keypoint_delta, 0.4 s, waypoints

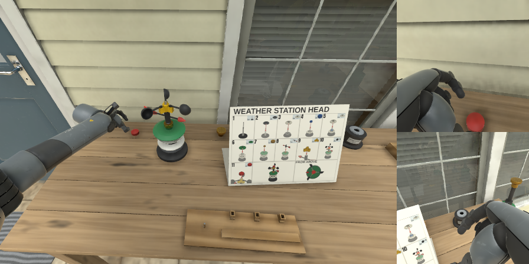R 590 321 318, -47 82 33, 67 9 74, 31, tips 17 14 124, 26 78 125, 6 43 75, -13 40 66. L -331 570 641, 47 86 19, 47 -6 -88, 35, tips 17 -11 112, 27 -82 114, 6 -44 75, -13 -40 66. Base. Head 5 44. Camera 1404, 0 69 72, 100 0 0

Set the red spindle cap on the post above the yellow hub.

R499500500498500497504501504t500500500i500500500m500501499r500500499 L489545492511489531503490515t500500500i500500500m500500500r500500500 B500500499
